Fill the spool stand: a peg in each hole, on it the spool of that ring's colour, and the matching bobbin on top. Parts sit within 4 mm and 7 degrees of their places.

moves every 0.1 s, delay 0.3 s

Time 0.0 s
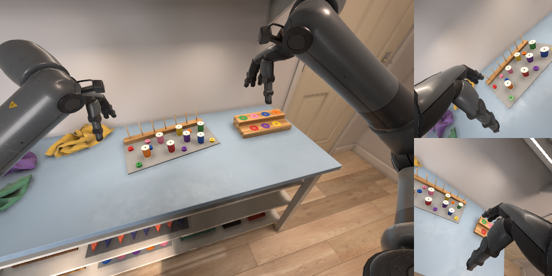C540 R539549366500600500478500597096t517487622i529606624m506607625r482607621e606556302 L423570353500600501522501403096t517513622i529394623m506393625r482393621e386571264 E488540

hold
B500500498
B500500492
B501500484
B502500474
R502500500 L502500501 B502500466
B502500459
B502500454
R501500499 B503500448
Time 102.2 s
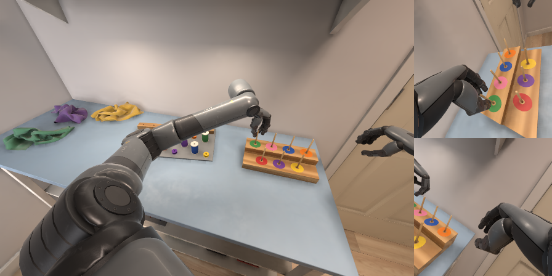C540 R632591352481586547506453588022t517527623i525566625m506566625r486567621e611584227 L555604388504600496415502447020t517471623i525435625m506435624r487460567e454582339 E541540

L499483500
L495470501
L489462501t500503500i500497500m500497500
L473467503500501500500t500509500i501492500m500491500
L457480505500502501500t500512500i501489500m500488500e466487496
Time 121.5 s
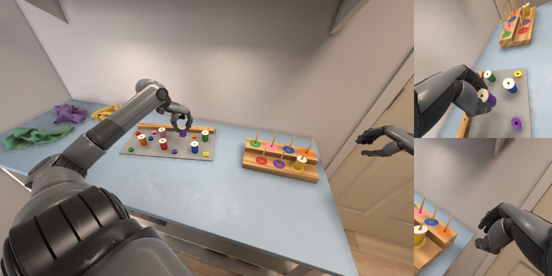C540 R632591352481586547506453588022t517527623i525566625m506566625r486567621e611584227 L473607399500600500416500446029t517477624i525433625m506432625r487459560e410582312 E541540

L504494499
L510487497
L524483492
L538483486
L546485484500503500500
L550487483500506500500e512489518
L551490482500506500500
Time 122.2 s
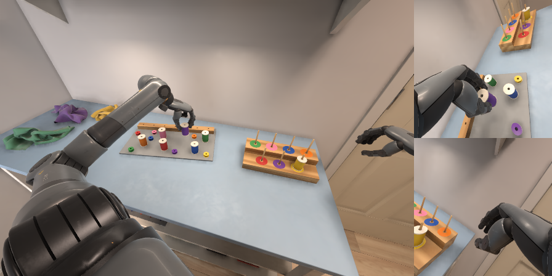C540 R632591352482586547506454588022t517527623i525566625m506566625r486567621e611584227 L481602397500600500416500446029t517477624i525433625m506432625r487459560e412580316 E541540

L552491482500505499500
L552492482499505499500
L553492482499505499500
L553492482500504499500
L553492482500504499500
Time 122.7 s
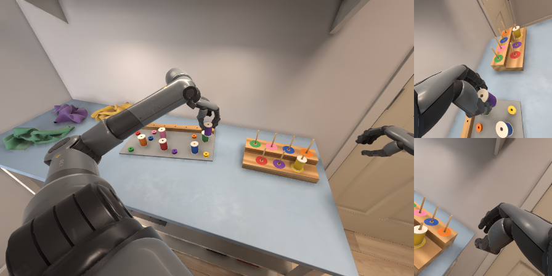C540 R632591352482586547506454588022t517527623i525566625m506566625r486567621e611584227 L508596388500600499411499453029t517477624i525433625m506432625r487459560e421575326 E541540

L552492482500504499500
L552492482500504499500
L552492482500504499500
L552493482500505499500
L553494482500506499500
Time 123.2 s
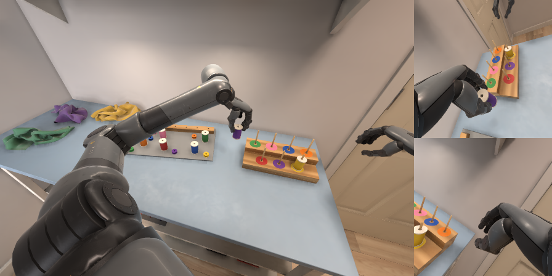C540 R632591352482586547506454588022t517527623i525566625m506566625r486567621e611584227 L537592378500600499408499461029t517477624i525433625m506432625r487459560e440576337 E541540

L552496482500506499500
L548500483500504499500
L542504485
L527508490
L511511495
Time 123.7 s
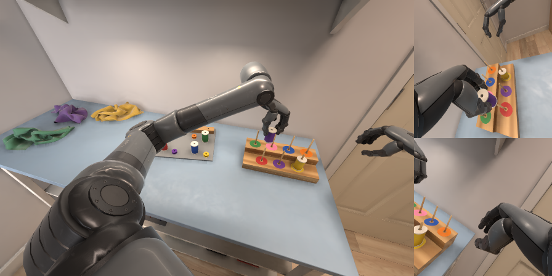C540 R632591352482586547506454588022t517527623i525566625m506566625r486567621e611584227 L566589369500600498405499470029t517477624i525433625m506432625r487459560e464576342 E541540

L502509499
L500505500
L500502500
hold
hold
